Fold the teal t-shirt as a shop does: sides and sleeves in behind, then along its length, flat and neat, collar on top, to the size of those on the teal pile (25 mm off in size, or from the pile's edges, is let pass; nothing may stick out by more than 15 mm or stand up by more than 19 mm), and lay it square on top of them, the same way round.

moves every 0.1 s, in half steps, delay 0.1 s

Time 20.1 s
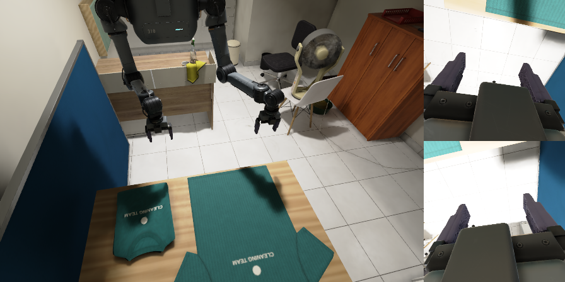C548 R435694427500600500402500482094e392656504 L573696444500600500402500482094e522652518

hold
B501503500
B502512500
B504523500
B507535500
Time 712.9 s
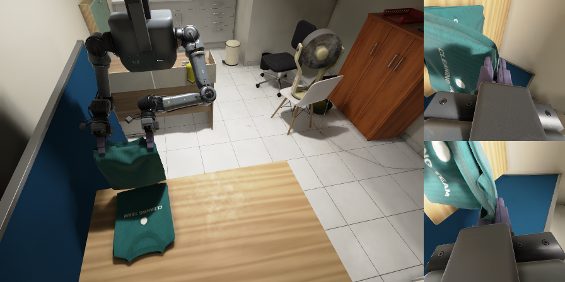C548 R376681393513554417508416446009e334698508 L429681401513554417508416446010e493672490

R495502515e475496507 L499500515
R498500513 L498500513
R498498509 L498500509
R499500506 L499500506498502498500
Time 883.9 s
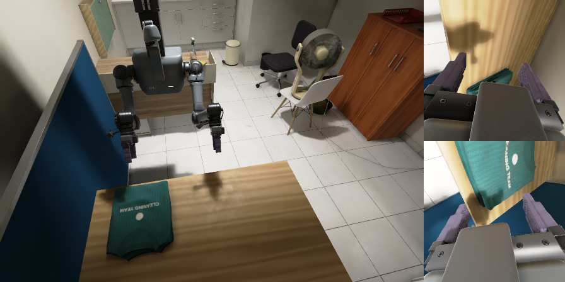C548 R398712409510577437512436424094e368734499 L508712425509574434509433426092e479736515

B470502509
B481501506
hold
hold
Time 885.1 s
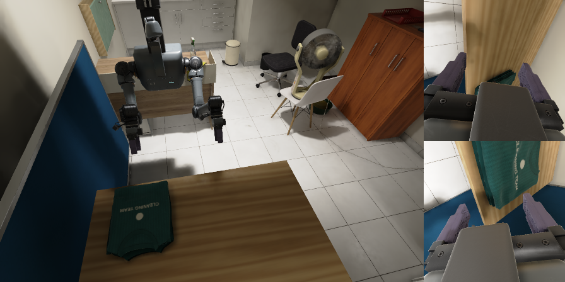C548 R401712419511577437514436425094e369734512 L511712438510574434511433427092e480736531

hold
hold
hold
hold
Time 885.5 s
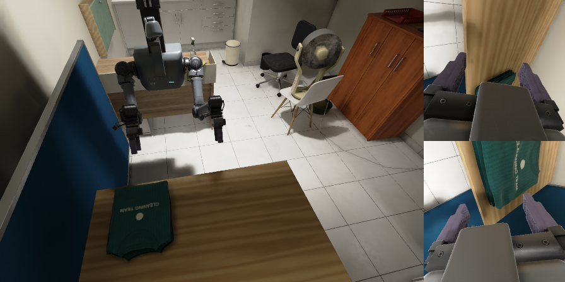C548 R401712420512577437514436425094e369734512 L511712438510574434511433426092e480736532

hold
hold
hold
hold
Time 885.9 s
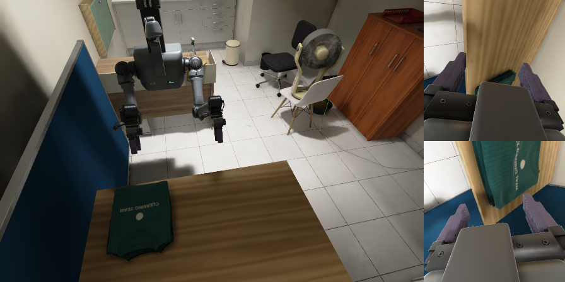C548 R401712420511577437514436425094e369734512 L511712438510574434511433426092e480736532

hold
hold
hold
hold
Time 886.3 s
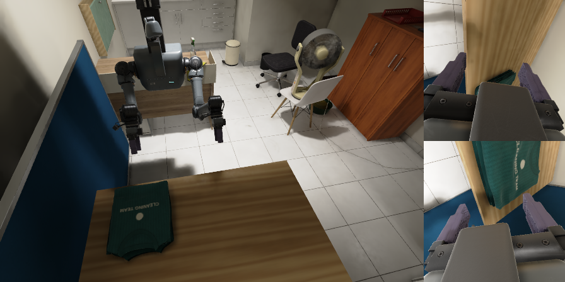C548 R401712420511577437514436425094e369734512 L511712438510574434511433426092e480736532

done
